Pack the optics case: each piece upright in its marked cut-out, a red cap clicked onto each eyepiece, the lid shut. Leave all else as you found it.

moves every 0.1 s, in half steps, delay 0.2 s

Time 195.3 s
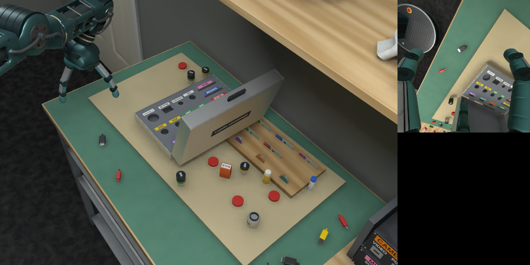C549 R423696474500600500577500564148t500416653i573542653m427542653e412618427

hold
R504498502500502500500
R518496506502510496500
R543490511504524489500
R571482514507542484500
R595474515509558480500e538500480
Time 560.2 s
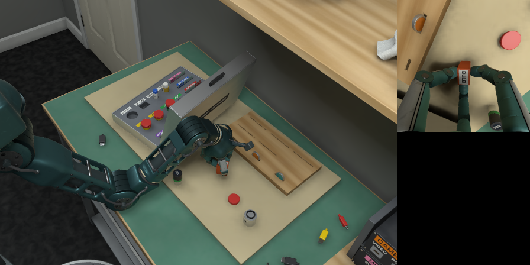C549 R520739439515598509428517433022t500481652i518510652m484509652e452728406

R496388515514468498500
R492378521514466496500
R489374525514466496500
R484374529513466494500
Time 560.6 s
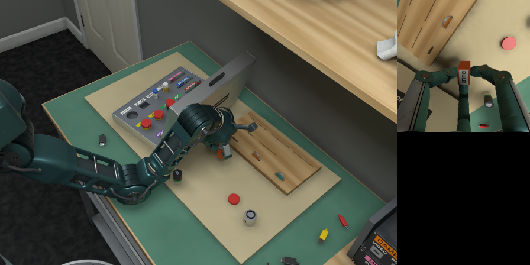C549 R519719442514597520443524422022t500481652i518510652m484509652e464717406

R481376530512466492500
R473382538511466491500
R463390549510466489500
R448410565510466489500
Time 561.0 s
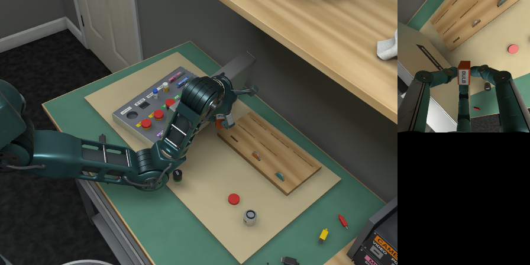C549 R516693448513594531464534413022t500481652i518510652m484509652e475702408

R431438581510468489500
R422474590507470490500
R418512591503472492500
R417546585498476495500
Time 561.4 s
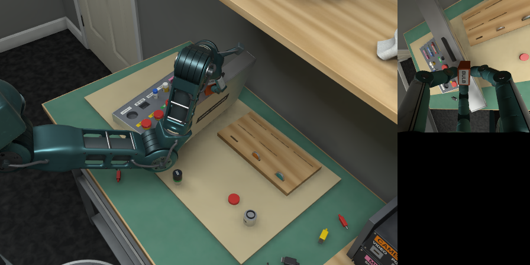C549 R504677462512591540488542410022t500481652i518510652m484509652e475695418

R420566577494480496500
R423578569492482497500
R425586564490482498500
R426590559487482499500
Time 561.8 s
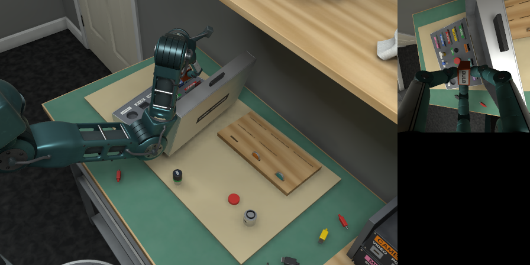C549 R488686479509591540505539408022t500481652i518510652m484509652e463705430

R427590557485482500500
R428594554485482500500
R429596551483482501500
R433594547484482503500
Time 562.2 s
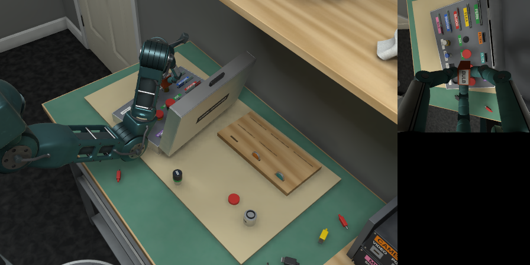C549 R472705491505595532517531406022t500481652i518510652m484509652e449715436

R440586542484482503500
R453576532486484502500
R470562520490488502500
R486542508
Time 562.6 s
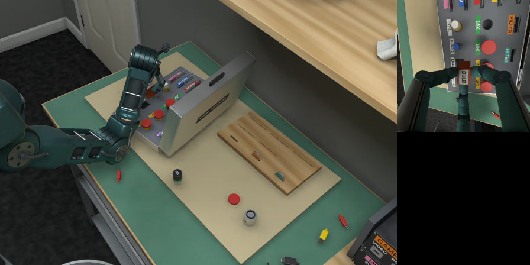C549 R459724500500598520529519406022t500481652i518510652m484509652e437722438

R495518502
hold
hold
hold
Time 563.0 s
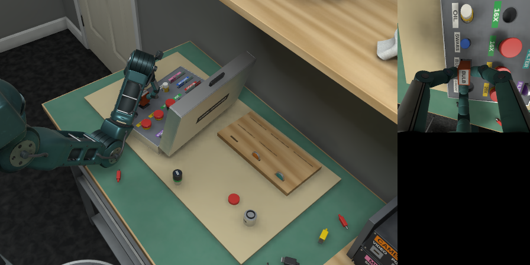C549 R456731502499598517532517407022t500481652i518510652m484509652e435724437

R501502502497500499500
R501506502495500498500
R498510501494500496500
R498510501495500498500
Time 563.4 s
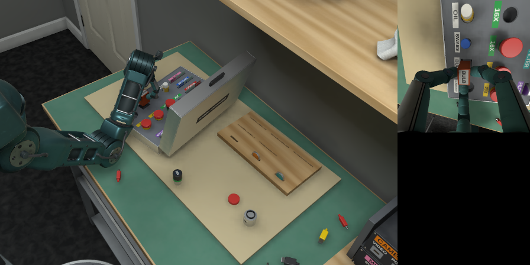C549 R456732502499599516532515407022t500481652i518510652m484509652e435723438

R498510501
R500510500499500498500
R500510500
R500508500
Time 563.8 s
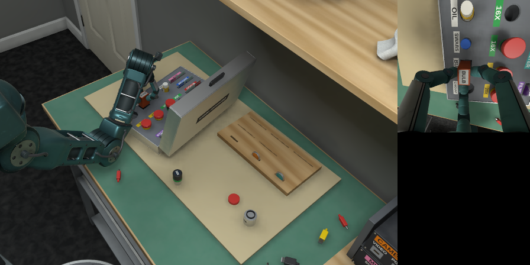C549 R456734502501599513532512406022t500481652i518510652m484509652e434724438

hold
hold
hold
R500506500
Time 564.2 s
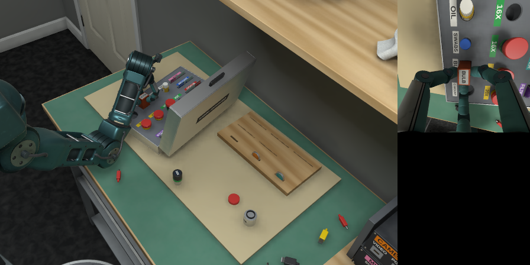C549 R456735502501599513532512406022t500481652i518510652m484509652e434724437

R500510500i490493495m511495495
R500514500
R500514500
R500514500
R500512500
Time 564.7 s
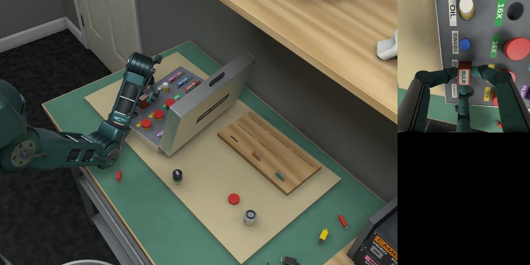C549 R456737502501599513532512406021t500481652i518510652m484509652e433725436

hold
hold
hold
Rt500503499i495496498m505498498
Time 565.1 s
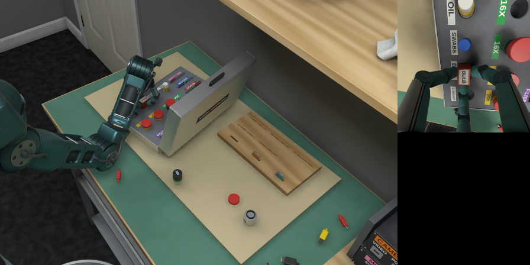C549 R456739502501599513532512406022t500481652i518510652m484509652e433726436

Rt500501500i499500500m501500500
Rt500499500i501500500m499500500
Rt500498500i501501500m499501500
Rt500498500i502501500m498501500
Rt500497500i502501500m498501500
Ri503502500m497502500
Rt500498500i502501500m496502500
Rt500498500
Rt500498500
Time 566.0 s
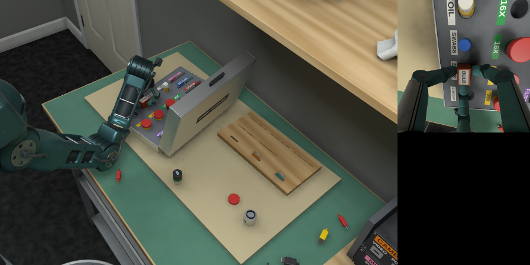C549 R456739502501599513532512406030t500477652i522513652m481511652e433726436

Rm499501500
hold
R500492500
R500478500
R500468500
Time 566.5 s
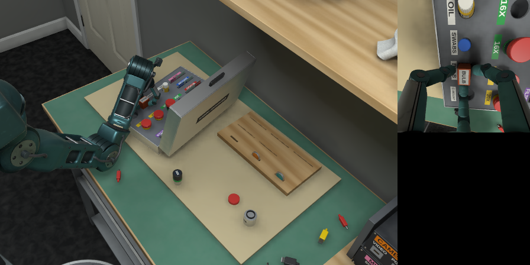C549 R456739502501599513532512406034t500475652i522513652m478513653e433726436

R500466500
R500474500
hold
R500496500
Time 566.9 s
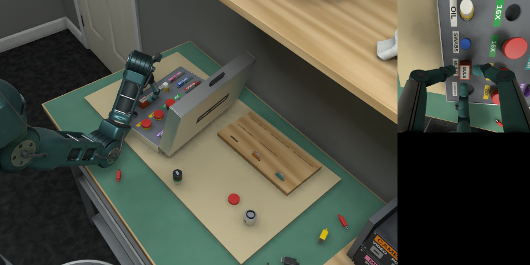C549 R456733502501599514532512406034t500474652i522513652m478513653e434723438

hold
hold
R514480492504506498500t500504500i496498500m505497500
R531460482507512497500
R548436470514518496500t500504500i496497500
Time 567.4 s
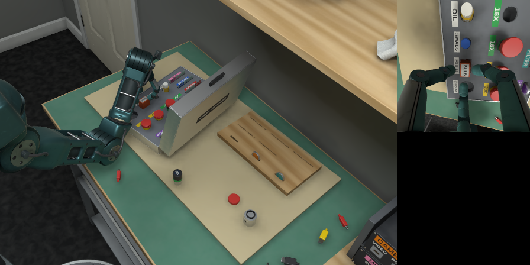C549 R456732502501599514532512406034t500475652i522513652m478513653e435723438

R558422463515520495500t500504500i496497500m505497500
R568408457517524495500t500504500i496497500
R571402453519528494500t500502501i499499500m501500500
R575402451519530494500t500503499i495497498m505497498
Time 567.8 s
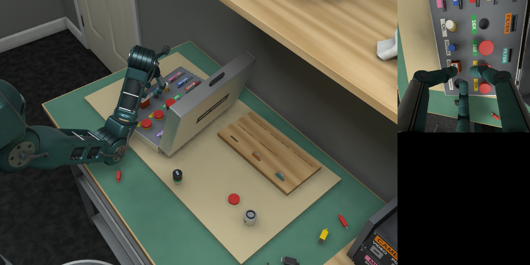C549 R466718496507597522521521404022t500480652i517510653m484509653e443719437

R576404449517530495500t500502500i499499500m501500500
R577408446515530495500t500502499i497498499m503498499
R580412443515530495500t500505498i494497497m506496497
R584420438512532497500t500500501i501500500m499501500
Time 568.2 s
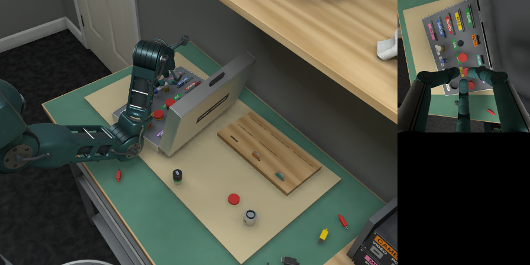C549 R482698486516593533502533406015t500483652i514508652m487508652e456710434

R588434432508534499500t500499501
R594458425504534500500
R601484422500534500500i502501501
R602514424495532502500
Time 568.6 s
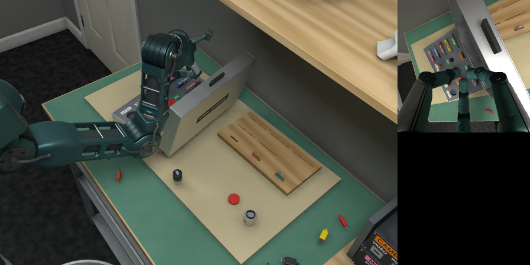C549 R500682473526590535481540411014t500484652i513508651m487507652e468701427

R603536430493532503500
R597558437490530502500
R593572443489530500500
R586582448489528500500
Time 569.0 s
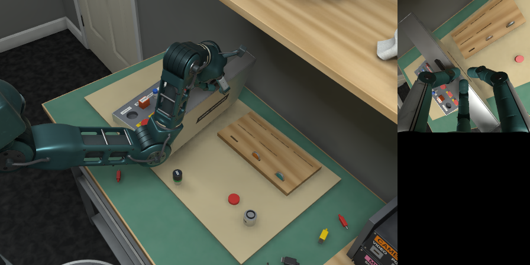C549 R521686458530592526460537416016t500484652i514508652m486508652e472701417

R585590451489526500500
R583594454488526499500
R579596456487526499500
R578598459486524498500
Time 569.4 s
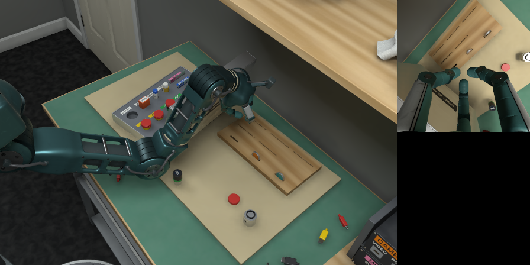C549 R539703446533594513444530423016t500484652i514508652m486508652e471706412

R576600460486524498500
R569596463488522497500
R561586469489520496500
R543570479491514495500
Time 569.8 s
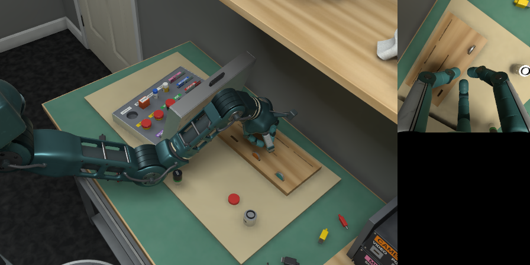C549 R555723437533594498431523432016t500484652i514508652m486508652e470708410

R526554489494508496500
R509532496497504497500
hold
hold
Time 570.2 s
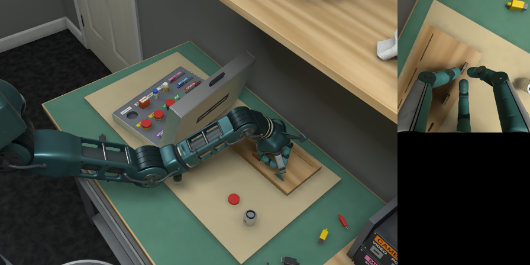C549 R563736432534593489425520437016t500484652i514508652m486508652e470708410

hold
R501504502
R501510502
R501518502
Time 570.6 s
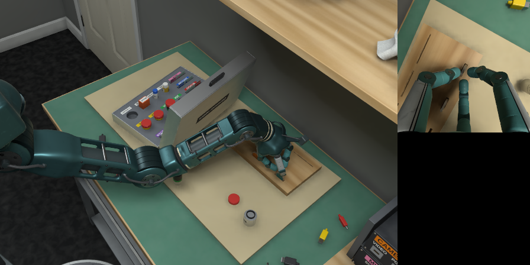C549 R563737432535593489425521437016t500484652i514508652m486508652e470709410

R500524500
R500526500
R500524500
R500518500
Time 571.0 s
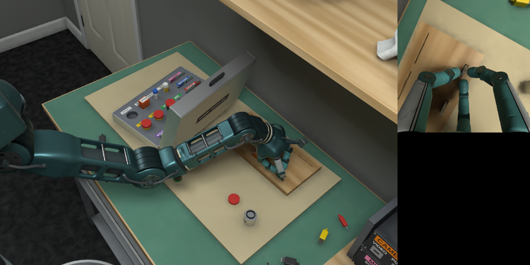C549 R563741432535593489425521437016t500484652i514508652m486508652e469710409

R498514501
hold
R500502500
hold
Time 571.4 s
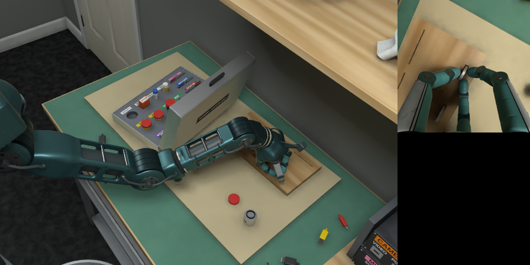C549 R563744432535593489425521437016t500484652i514508652m486508652e468711409

hold
Rt500505500i496498500m503498500
hold
Rt500505500i496498500m504498500
Rt500499500i496498500m504498500
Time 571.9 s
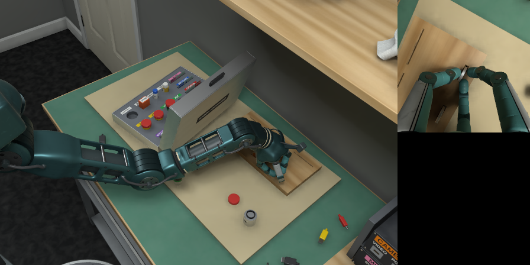C549 R563745432535593489425521437011t500487653i512507652m487507652e468711409

Ri501500500m505497500
Rt500500499m505497499
Ri501501500m506497499
Rm506496499
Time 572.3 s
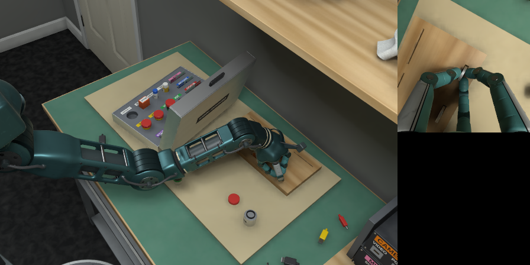C549 R563744432535593489425521437010t500485653i511506652m490506653e468711409

Rt500504498i496498498m505497497
Rt500507497i492495496m509495494
Rt500510495i489494494m512493491
Rm512493492
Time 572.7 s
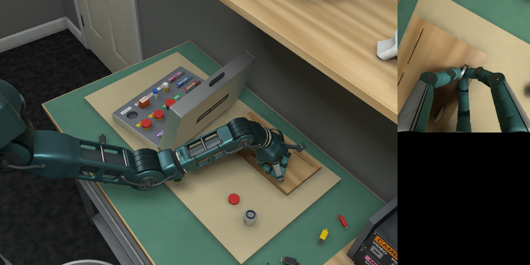C549 R563745432535593489425521437006t500486653i508505651m491505653e468711409

R501498502t500510496i494497497
R501494502
R502492504i494496496m510494494
R503488501
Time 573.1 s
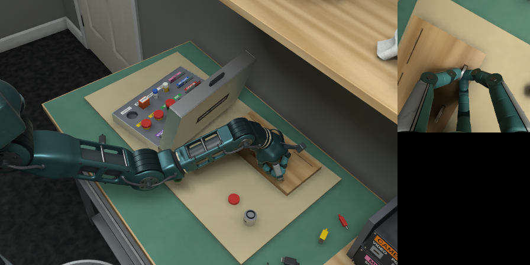C549 R563744432535593489425520437003t500486653i506504650m493504652e468711409

R501478502499498498500
R497464503498494496500
R491452509492484492500
R481446511484470488500
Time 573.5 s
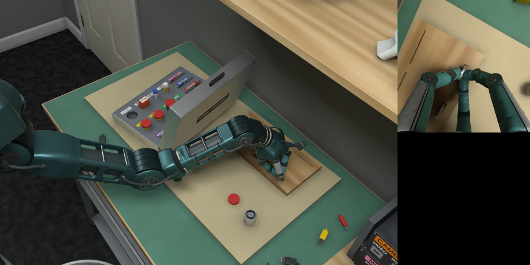C549 R563740432536593489426521436002t500487653i506504650m493504652e469710409

R471434517477458482500
R460418522472448477500
R453406527468446473500t500510495i494496496m509495495
R448402530465446472500
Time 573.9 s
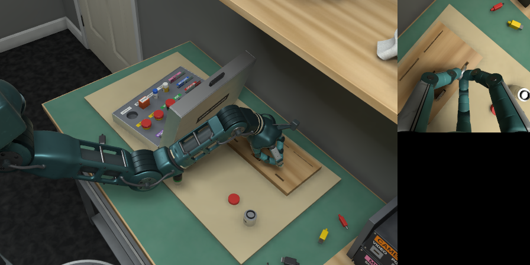C549 R558726436550586488449518416002t500487653i506504650m493504652e466714410

R446400535464448468500
R443402539463450466500
R439406545462452464500
R439408549459454461500
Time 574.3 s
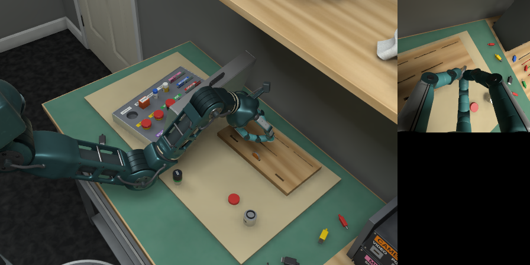C549 R547706443572568491486502401002t500487653i506504650m493504652e462716414

R438412552458456460500
R438418554458458460500
R439430555458460460500
R439442555458462460500
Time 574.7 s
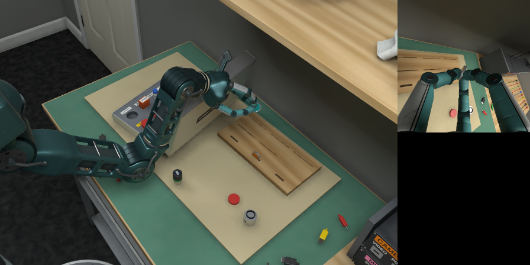C549 R535687453590544501514472405002t500487653i506504650m493504652e459716421

R441458555455464459500i494495496m508495496
R443472554452466460500
R447486552450468461500
R448498551448468462500i494495496
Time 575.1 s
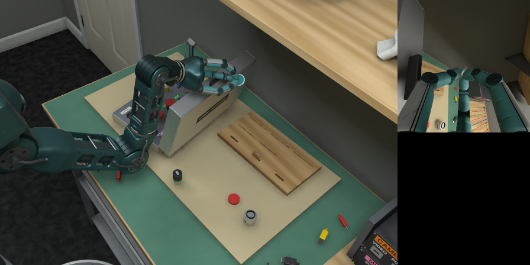C549 R523677465597519516524439424002t500487653i506504650m493504652e453717428

R451508548446470463500i494495496
R456516544445472465500i494495495
R460524538442474467500i494495495
R463532534440474468500i494495496
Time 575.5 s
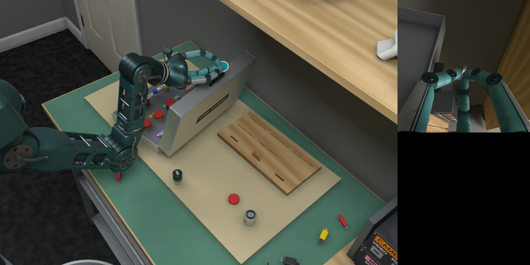C549 R513677475594502533517411458002t500487653i506504650m493504652e444722432

R467538528439476470500i494495496
R470542522439476472500i494495496
R474548516437478476500i494494496m507495496
R475550513435478476500i494494496
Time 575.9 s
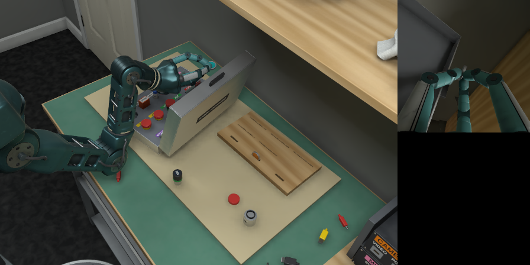C549 R506685481587500549500400501002t500487653i506504650m493504652e437727432

R476552511434476479500i494494496
R476554506435476483500i494494496
R477554503434476485500i494494496
R477554503433476488500i494494496
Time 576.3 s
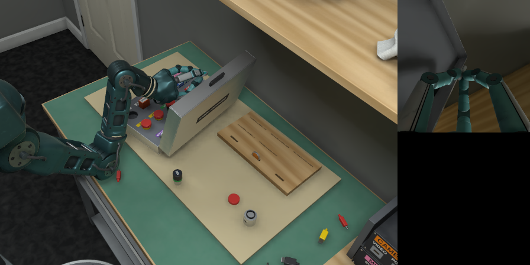C549 R500696484579513560481412543002t500487653i506504650m493504653e432730430

R477554503434474490500i494494495
R477554503433474493500i494494495
R478552501433474497500t501510494i494494495
R478550499434472499500i494494496
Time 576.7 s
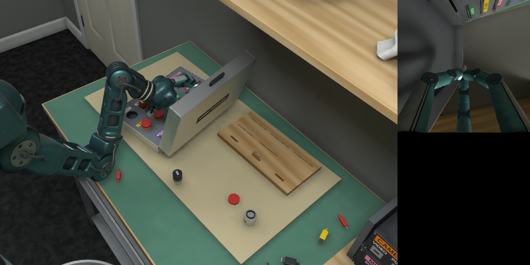C549 R496708484570536562465442574002t500487653i506503650m493504653e429731430

R479550498434472503500i494494496
R480550500434472505500i494494496
R480548500433474508500i494494496
R480548500434474510500i494494495m507496496
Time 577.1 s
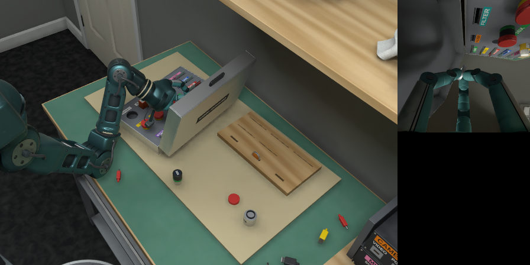C549 R491719484558564551449479584002t500487652i506503650m493504653e428729434

R481542502438476512500i494494495
R485538500442478513500i494494495
R489534500453482512500i494494495
R494534501467488510500i494494495
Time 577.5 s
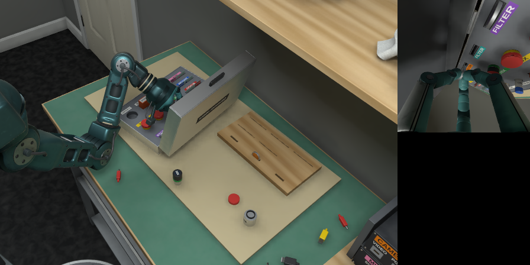C549 R487728483545585526436511576002t500487652i506503650m493504653e427726439

R496524500483494505500i494494495
R497512499i494493495m506496496
Ri494493495m506496496
Ri494493495m506496496
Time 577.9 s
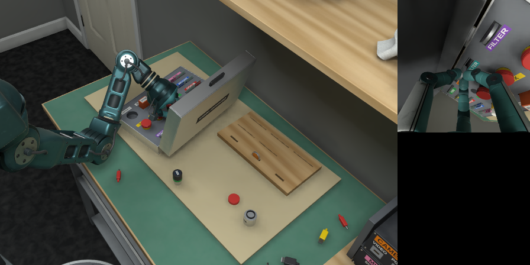C549 R486734483540591514431520569002t500487652i506503649m493504652e427725440

Ri494493496
R501502502i494493496
R499506503i494493496m506496497
R499508503503500501500t501510495i494493495
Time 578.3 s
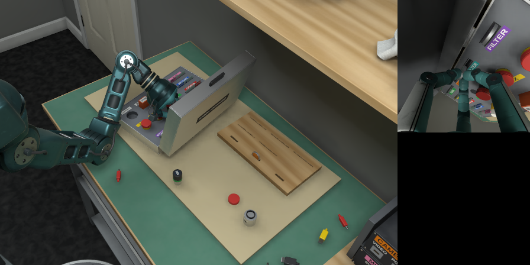C549 R486734483540591514431520570002t500487652i506503650m493504652e427725440

R499508503503498503500t501510495i494493495
R499510503t501510495i494493495
R500512500t501510495i494493495
R500510500t501510495i494493495
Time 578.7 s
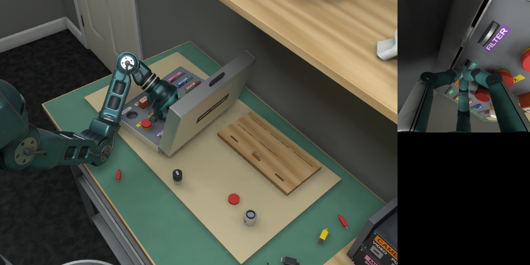C549 R486736483539591516430518569002t500487652i506503650m493504652e427726439

R500508500t501510495i494493495
R500506500t501510495i494493495
Rt501510495i494493495
Rt501510495i494493495
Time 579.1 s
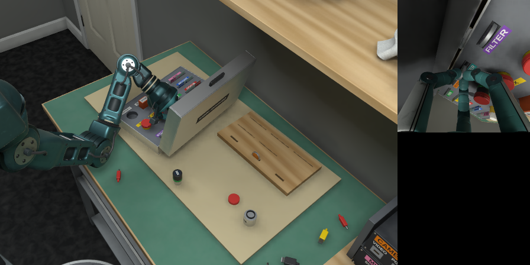C549 R485737484539591516430518569002t500487652i506503650m493504652e427726439

Rt501510495i494493495
Rt501510495i494493495
R502504499t501510495i494493495
R501508497t501510495i494493495
R503510497t501510495i494493495
Rt501510495i494493495
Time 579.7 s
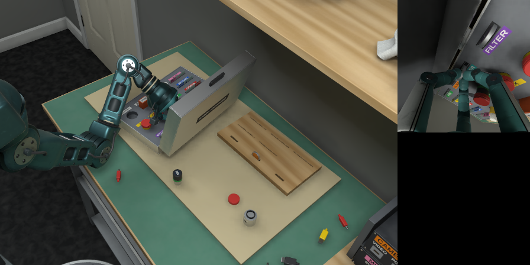C549 R486738483539591516430518569002t500487652i506503650m493504652e426727438

R502502499t501510495i494493495m506496497
Rt501510495i494493495
Rt501510495i494493495
Rt500505498i497496498m503498499
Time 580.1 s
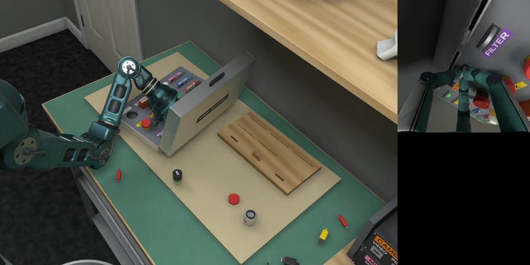C549 R486739483538591516430517569002t500487652i506503650m493504653e426727438

Rt500501500i499500500m500500499
Rt500499500i501500500m499500500
Rt500499500i502501500m498501500
Rt500498499i502501500m498501500
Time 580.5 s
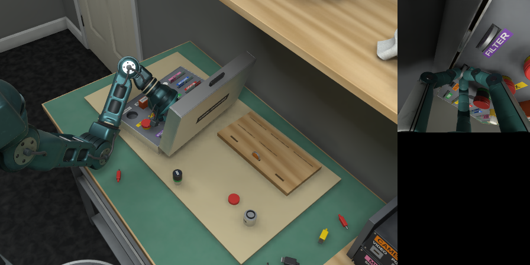C549 R486739483539591516430518569005t500485653i506504650m492505653e426727438

Rt500498499i503502500m497501500
Rt500497499i504502500m497502500
Rt500498500m497502500
Rt500500501i504502502m495503500
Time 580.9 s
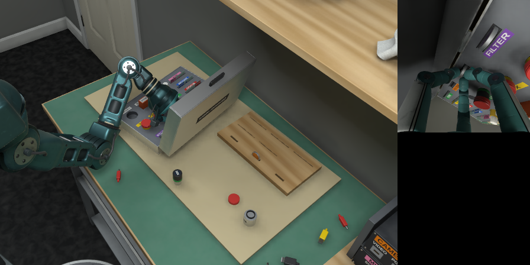C549 R486739483539591516430518569011t500482652i509505650m489506653e426727438

Ri504502502
Rt500501500
R500498500i502501501
R500494500i502501501
